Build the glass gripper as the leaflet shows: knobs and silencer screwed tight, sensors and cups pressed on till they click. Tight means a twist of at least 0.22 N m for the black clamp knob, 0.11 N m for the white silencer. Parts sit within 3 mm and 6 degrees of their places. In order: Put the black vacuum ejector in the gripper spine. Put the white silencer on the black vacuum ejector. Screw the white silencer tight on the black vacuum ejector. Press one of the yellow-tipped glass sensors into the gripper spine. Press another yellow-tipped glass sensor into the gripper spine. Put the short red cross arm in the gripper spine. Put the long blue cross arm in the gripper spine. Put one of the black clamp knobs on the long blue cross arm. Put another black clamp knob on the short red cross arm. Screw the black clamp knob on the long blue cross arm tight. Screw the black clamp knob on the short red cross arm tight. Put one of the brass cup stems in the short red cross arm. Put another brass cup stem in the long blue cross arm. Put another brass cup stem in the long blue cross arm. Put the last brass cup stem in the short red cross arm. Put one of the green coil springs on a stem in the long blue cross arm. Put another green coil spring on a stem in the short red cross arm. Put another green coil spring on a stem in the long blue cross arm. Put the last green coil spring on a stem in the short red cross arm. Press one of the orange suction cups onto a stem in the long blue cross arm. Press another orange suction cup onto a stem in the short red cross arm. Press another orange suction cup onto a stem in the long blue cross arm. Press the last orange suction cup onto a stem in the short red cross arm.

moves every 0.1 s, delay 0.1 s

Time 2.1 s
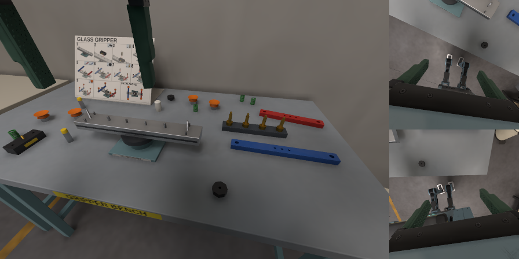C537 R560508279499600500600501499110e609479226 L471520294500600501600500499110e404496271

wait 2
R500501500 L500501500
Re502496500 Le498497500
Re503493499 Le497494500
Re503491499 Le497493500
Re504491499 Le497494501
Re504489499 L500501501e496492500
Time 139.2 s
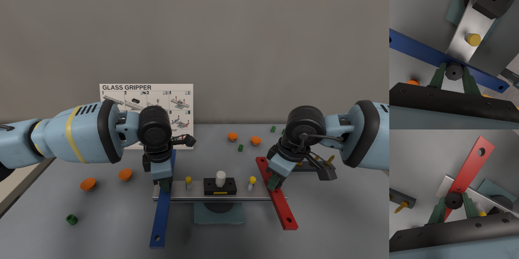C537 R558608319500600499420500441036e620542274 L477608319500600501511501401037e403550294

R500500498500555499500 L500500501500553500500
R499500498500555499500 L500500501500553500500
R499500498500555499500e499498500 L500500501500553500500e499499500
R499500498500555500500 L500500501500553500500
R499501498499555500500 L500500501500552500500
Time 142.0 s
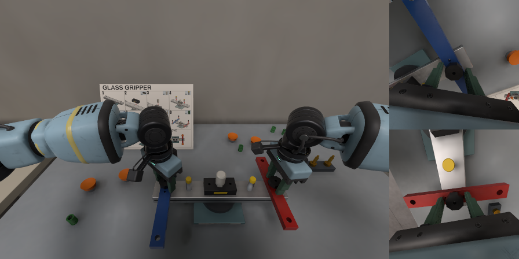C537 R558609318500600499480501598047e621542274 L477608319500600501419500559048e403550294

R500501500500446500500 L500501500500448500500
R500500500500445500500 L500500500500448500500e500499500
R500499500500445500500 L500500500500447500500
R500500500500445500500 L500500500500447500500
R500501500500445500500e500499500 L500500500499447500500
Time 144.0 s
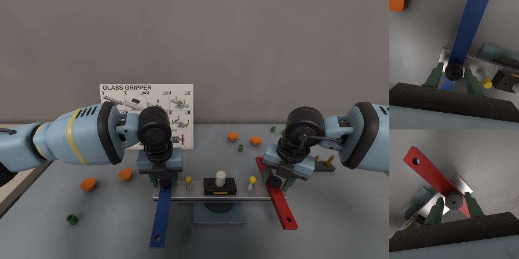C537 R558609319501600499591499459047e620543274 L478608319501600501599499516048e403553294

R500500500500449501500 L500499500500447500500
R500500500500468500500 L500500500499447500500
L500500500500451500500e500500500
L500501500500469500500
R500500500500500500500
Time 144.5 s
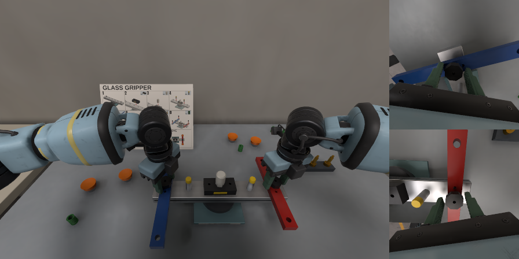C537 R558609319500600499596500527047e621544274 L477608320500600501544499590048e403553294

L500500500
hold
R500500500500501500460 L500500500500500500460
R500500500500501500460 L500500500500501500460
R500500500500505500462 L500500500500506500460
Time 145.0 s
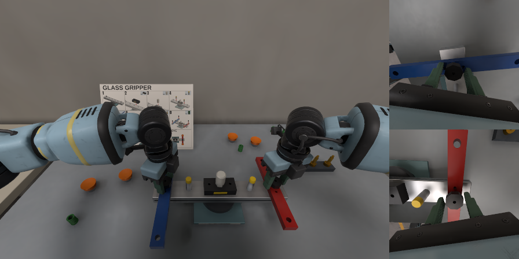C537 R559609319501600499596500527038e621544274 L477608320501600501534499594045e403553294

R499500499500524500500e500496500 L500500501500523500490
R499500499500544500500 L500500500500542500490
R499500499500553500500 L500500500500551500490e500497500
R499500499500555500500 L500500500500553500500
R500500499500555500500 L500500500500553500500
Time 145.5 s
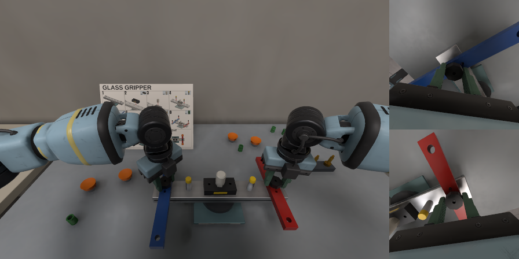C537 R558609319501600499596499473037e621543274 L477608319500600500577500564036e403553294

R500500499500555500500e500498500 L500500500500552499500e500498500
R500500499500555500500 L500500500500552499500
R500500499500555500500 L500500500500553499500
R500500499500555500500 L500500500500553499500e499498500
R500500499500555500500e500498500 L500500500500553499500
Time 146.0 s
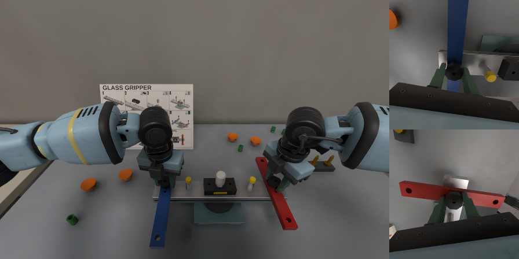C537 R558609319501600499528499404037e621543274 L477609319500600501596500471036e404552294

R500500499500555500500 L500500500500553499500
R500500499500556500500 L500500500500553499500
R500500499500555500500e500498500 L500500500500552499500e498498499
R500500498500555500500 L500500500500553499500
R500500498500555500500 L500500500499553500500
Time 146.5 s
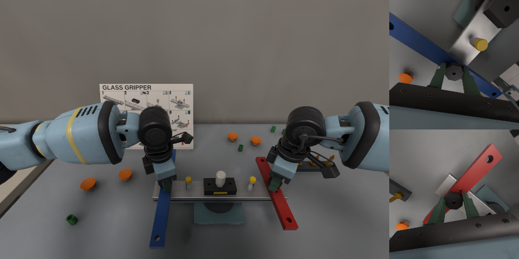C537 R558609319500600499433500426037e620543274 L478608319500600501530501404036e403551294

R500500498500555500500 L500500501499552500500e500499500
R500501498500556500500 L500500501500552500500
R499501498499555500500e500497500 L500500501500553500500
R499501498499555500500 L500500501500553500500
R499501498499555500500 L500500501500553500500e500497500
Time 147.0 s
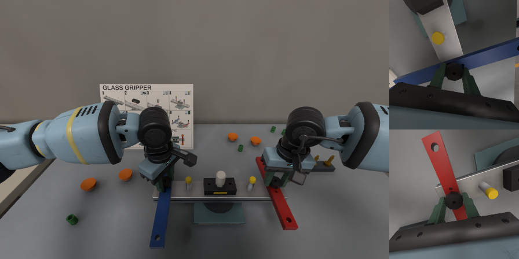C537 R559609319501600500402501519037e620542274 L478608319501600501437501423036e403551294

R499501498499555500500 L500500501500552500500
R499501498499555500500 L500500501500552500500
R499501498499555500500e500498500 L500500501500553500500e501498501
R499501498500555500500 L500500501500553500500
R499501498500555500500 L500500501500553500500
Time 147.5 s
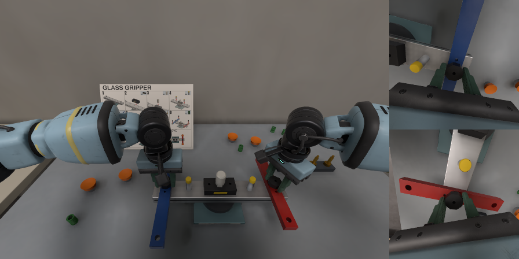C537 R559609319501600500465501594037e620542274 L477608319501600501400501509036e403550294

R499501499500552500500 L500500501500553500500e501498500
R499501499500533500500 L500500501500553500500
L500500501500549500500
L500500501500531500500
hold
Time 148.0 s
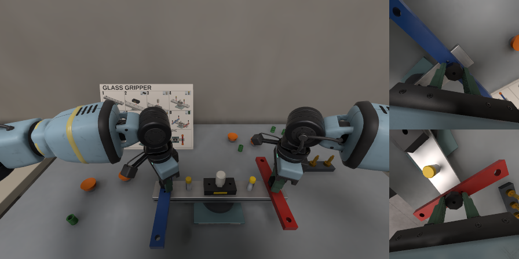C537 R559609319501600499533500594037e620542274 L477609319501600500451500587036e403550294

hold
hold
R500500500
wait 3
R499500500500499500511 L500500501500499500511
R499501499500495500500 L500500501500494500500
R499501499500476500500 L500500500500476500500
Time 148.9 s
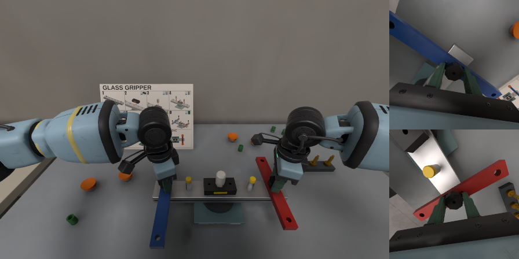C537 R559609319501600499532500595045e620542274 L477609320500600500459500591047e403550294

R500500500500457500500 L501501499500458500500
R500500500500448500500 L501500500500450500500
R500500500500446500500e500499500 L500500500500448500500e500499500
R500500500499445500500 L500500500500448500500
R500500500500445500500 L500500500500448500500
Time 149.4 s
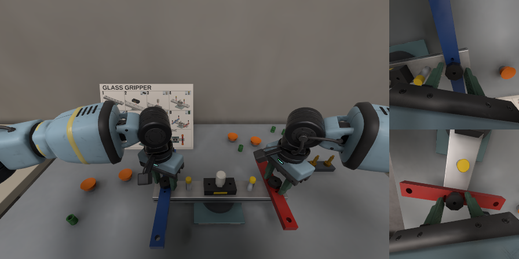C537 R558609319501600499451501587048e620542274 L477609320501600501406500533047e403551294

R500500500500446500500e500500500 L500501500500447500500
R500500500500446500500 L500500500500447500500
R500500500500445500500 L500500500500448500500e500499500
R500500500500445500500 L500500500499448500500
R500500500500446500500 L500500500499448500500
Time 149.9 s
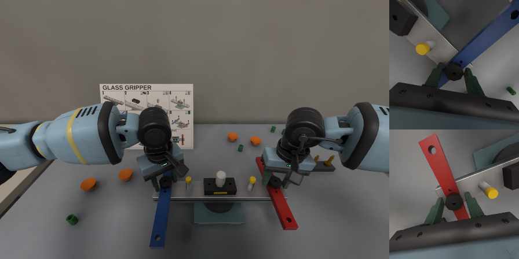C537 R558609319501600499400501504048e620543274 L478609320501600501420501441047e403551294

R500500500499446500500e500499500 L500500500500448500500
R500500500500446500500 L500500500500448501500
R500500500500446501500 L500500500500448501500e502499501
R500501500500446500500 L500501500500448500500
R501500500500445500500e500498500 L500499500500447500500
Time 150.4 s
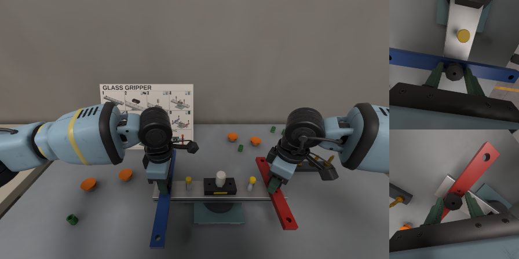C537 R558609318501600499443500418048e621543274 L478609320500600501504501400047e404552294

R500499500500445500500 L499500500500447500500
R500499500500445500500 L500500500500448500500e500500500
R500500500500446500500 L500500500500448500500
R500501500499446500500 L501500500500448500500
R500501500499446500500e500499500 L500501500500448500500
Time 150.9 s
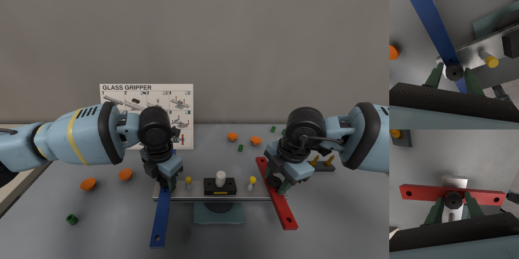C537 R558609318501600499540499408048e621543274 L477608320500600501585500447047e404553294

R500500500500445500500 L500500500500448500500
R500499500500445500500 L500500500500447500500e499500500
R500500500500446500500 L500500499500447500500
R500500500500446501500e501499499 L500499500500448500500
R500500500500450500500 L500500500500448500500
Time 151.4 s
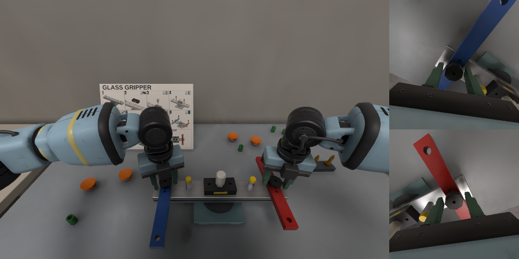C537 R558609318501600499599499486048e621544274 L478608319500600501591500541047e404554294

R500500500500468500500 L500500500500448500500
R500500500500488500500 L500500500500451500500
L500500500500469500500e498500499
R500500500
hold
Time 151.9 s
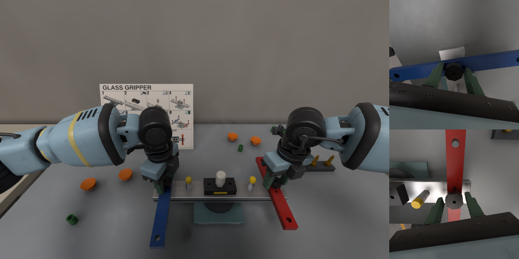C537 R558609319501600500597500525048e621544274 L478609319500600500538500593047e404556294

L500501500500500500500
hold
hold
R500500500500501500460 L500500500500501500460
R500500500500506500460 L500500500500506500460
R500500500500524500460 L500500500500524500460
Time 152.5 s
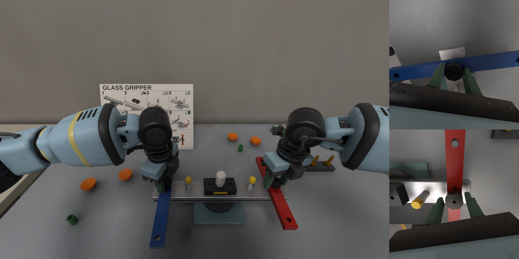C537 R559609319501600499597500523039e621544274 L477609319500600500539500592037e404555294

R499500500500544500490 L500500501500542499500
R499500500500554500490e499498500 L500500501500551499500e499496500
R500500500500556500490 L500500500500552499500
R500500500500556500500 L500500500501553500500
R500500500500556500500e500499500 L500500500501553499500e499497500
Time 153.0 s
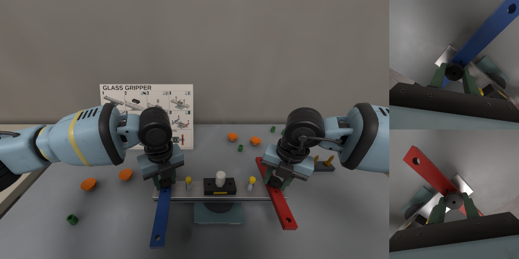C537 R558609319501600499581499442037e621544274 L477609320500600500593500536037e404554294

R500500500500556500500 L500500500500553499500
R500500499500556500500 L500500500500553499500
R500500499500556500500e501498499 L500500500500553499500
R500500499500556500500 L500500500500553499500e499496500
R500500499500557500500 L500500500500553499500
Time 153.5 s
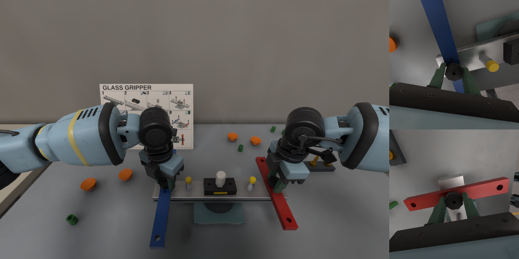C537 R558609319501600499490499400037e620543274 L478609319500600501581501441037e404554294

R500500499500556500500 L500500500500553499500
R500500498500556500500e501500499 L500500500500553499500
R500500498500556500500 L500500501500553499500
R500500498500556500500e500498500 L500500501499553499500e500496500
R500500498500556500500 L500500501499552500500
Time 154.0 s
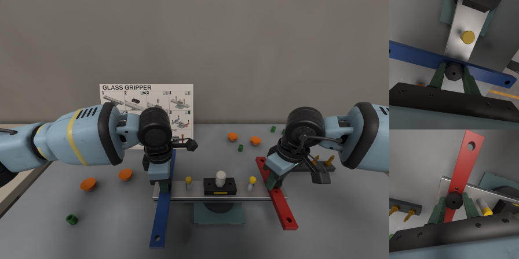C537 R558609319500600499409500458037e620543274 L478609319500600501495501400037e403553294

R500500498500556500500 L500500501500552500500
R499500498500552500500e500498500 L500500501500553500500
R499500498500533500500 L500500501500553500500e500497500
R499500498499512500500 L500500501500549500500
L500500501500531500500
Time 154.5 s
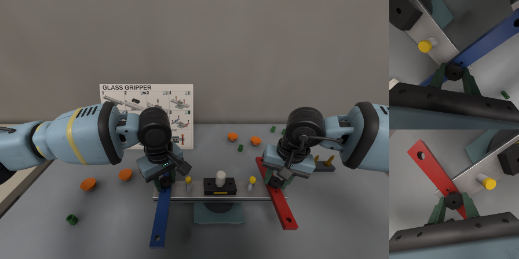C537 R559609319500600500407501538037e620542274 L478609319501600501415501448037e403551294

L500500501500512500500
hold
hold
L500500501500509500500
L500500501500520500500
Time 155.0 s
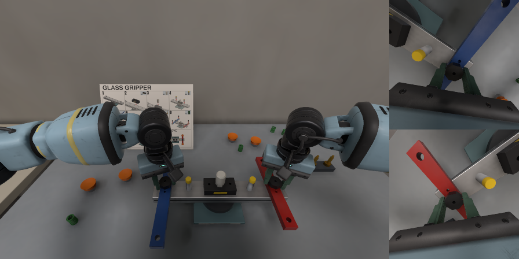C537 R559609319500600500408501538037e620542274 L477609319501600501406501467037e403551294

L500500501500524500500
L500500501500525500500e502497501
L500500501500525500500
L500500501500525500500
L500500501500525500500
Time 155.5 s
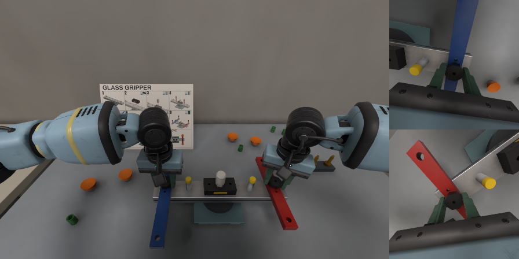C537 R559609319500600500408501538037e620542274 L477609319501600501401500511037e403551294

L500500501500524500500
L500500501500519500500
L500500501500513500500
R500500500500500500500 L500500500500494500500
hold
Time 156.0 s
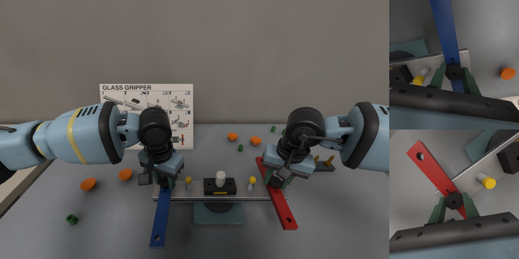C537 R559609319500600500408501538037e620542274 L477609319500600500409500541036e403551294

hold
hold
hold
R500500500500510500500
R500500500500520500500
R500500500500525500500
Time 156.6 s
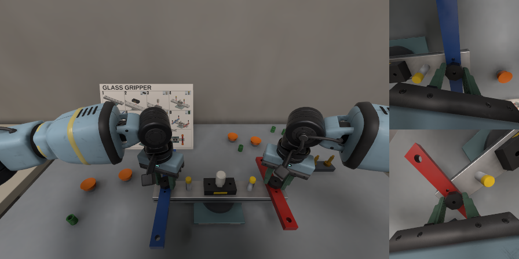C537 R559609319500600500412501548037e621542274 L478609319501600500406500534036e403551294

R500500500500525500500
R500500500500525500500
R500500500500525500500
R499500500500525500500e500497500
R499500500500524500500
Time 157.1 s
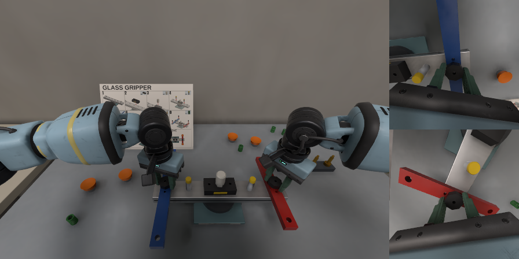C537 R559609319501600500443501582037e621543274 L478609319501600501406500534036e403551294

R499500500500519500500
R499500500500513500500
R500500500500496500500 L500500500500500500500
hold
hold
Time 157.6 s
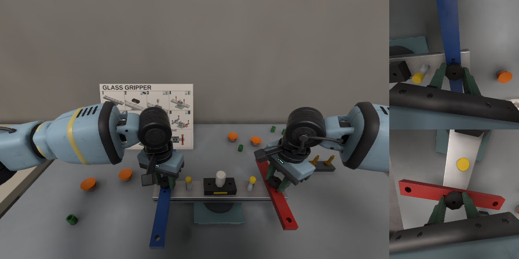C537 R559609319501600500457501590037e621542274 L478609319501600501406500533036e403551294

hold
hold
R500500500500499500514 L500500500500500500515
hold
hold
hold
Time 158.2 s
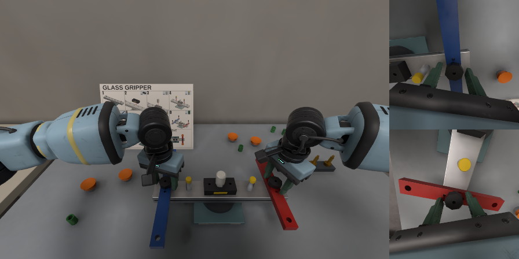C537 R559609319501600500456501590051e621542274 L478609319501600501406500533051e403551294

R500496500 L500496500
R500487500 L500487500
R502478501500497500500 L497478499500496500500
R507475504500489500500 L491474497500488500500
R512479507500479500481 L483476496500478500500
R517490511500468500500 L475483494499467500500
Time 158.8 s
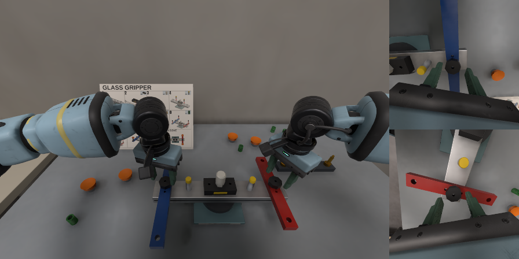C537 R560601320501600500450501586051e621540273 L476601319501600501403500526051e402548294

R520500513500461500500e505500495 L471489494499460500500e476492487
R524505515500458500500e505503495 L469492493499458501500
R527505517500457500500e505504495 L469494492500458501500
R528506517500457500500e504505496 L469494492500459500500
R528505518501457500500e503504497 L470494493500459500500
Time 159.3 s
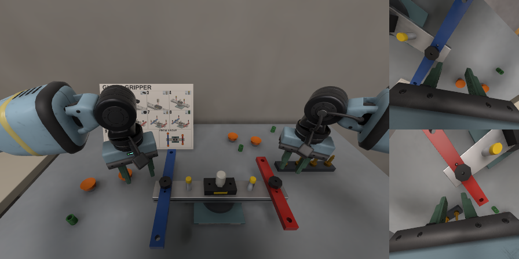C537 R572600327500600499406501534032e624540270 L461594315500600500410500457051e388544286

R527506517501457500500e502503498 L469495493499458501500
R526506516500457500500 L469495493499458501500
R526505516500458500500 L470494493500458500500
R526506516501457500500 L470494492500458500500
R526506516501457500500 L469494493500458500500
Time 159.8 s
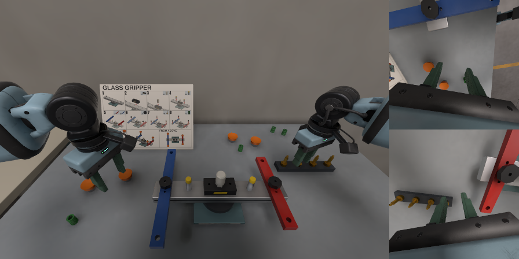C537 R586603336500600499410499457032e625543269 L444592312500600501467501406051e375543275

R525505516501457500500 L469494493499458501500
R525505516501457500500 L469494493499459501500e482495476
R525505516501457499500 L470494493500459500500
R525505516500457499500 L470494492500458500500
R525505516500457500500e492501509 L469495492500458500500
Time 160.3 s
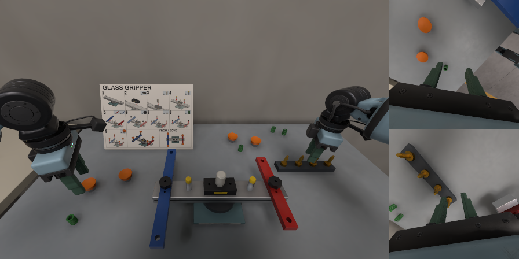C537 R600606345500600500468499405032e623545271 L427588308500600501543500410051e365542262

R526506516501458500500 L469495493500458501500
R526506517501458500500 L470494493499459501500
R526507517501458500500 L471494493499460500500
R524507516501461500500 L472495494500462500500
R518508511500470499500 L477496495500469500500
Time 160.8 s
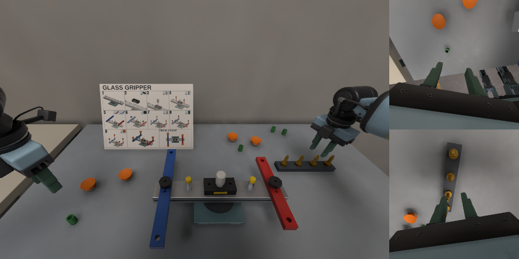C537 R614609354499600499545500410032e618548277 L411585305500600500594500466051e358543249

R510508506500480499500 L484497496500478500500
R504505503501490500500 L492499498500489500500
R501502501
hold
hold
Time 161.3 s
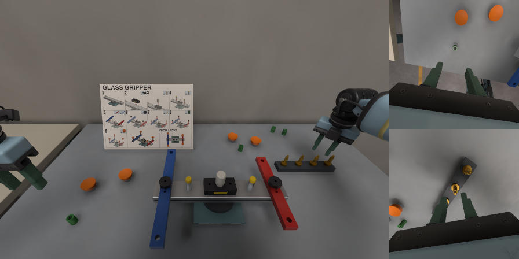C537 R619612357500600500571500430032e614550280 L403583303500600500600500500051e356544243

R501509499499500499500 L500500500
R502518499
R501524499
R501523500
R501521500
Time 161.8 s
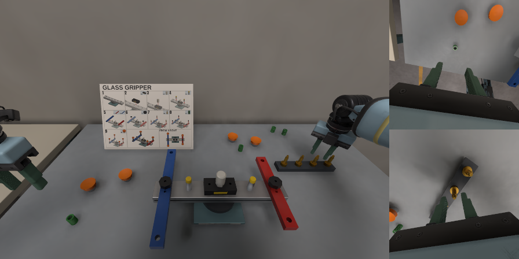C537 R620618356500600499571499429032e614553280 L403584303500600500600500499051e356544243

R500518500
R500510500
hold
R500500500
R500500500500500500468
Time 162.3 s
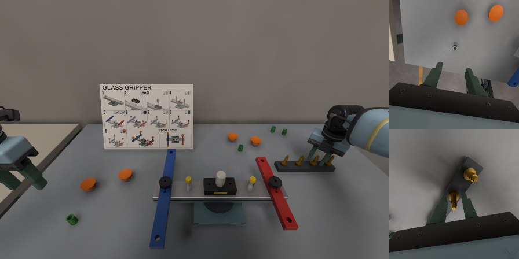C537 R620626356500600499571499430032e612556281 L403583303500600500600500499051e356544243

R500500500
hold
hold
hold
hold
R500488500
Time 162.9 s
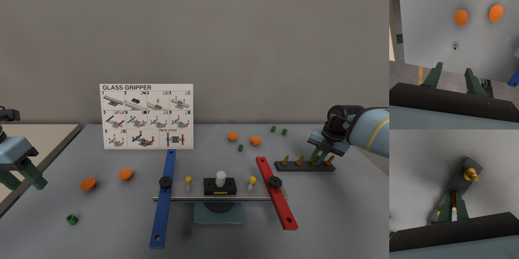C537 R620626356500600499571499430011e612556281 L403583303500600500600500499051e356544243

R499476499501499500500
R492468492501496500500
R484468483500494500500
R475474474500491500500e525482476
R469482468500489500500
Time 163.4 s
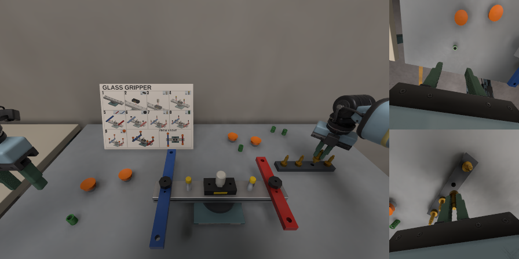C537 R616614353501600500574499433011e619550276 L403583303500600500600500499051e356544243

R465486465499488501500
R464487464499488501500
R464488464499487500500
R464489463499487500500
R463488463499487500500
